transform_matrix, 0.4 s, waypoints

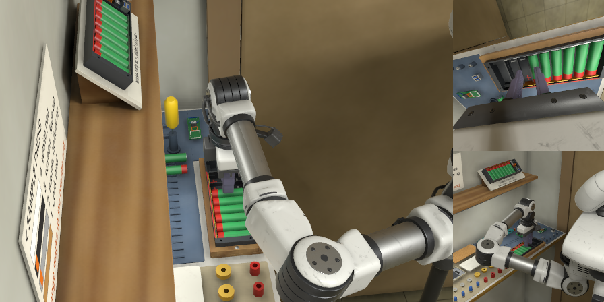R 588 -286 37, -1 -7 -100, 21 98 -7, 24. Camera 899 635 1021, -23 -69 -68, -95 32 0
matrix: -0.978 0.208 -0.010 0.588 0.208 0.976 -0.066 -0.286 -0.004 -0.067 -0.998 0.037; gripper: 0.024

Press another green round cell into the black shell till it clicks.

matrix: -0.978 0.208 -0.011 0.590 0.208 0.975 -0.072 -0.288 -0.004 -0.073 -0.997 0.037; gripper: 0.027
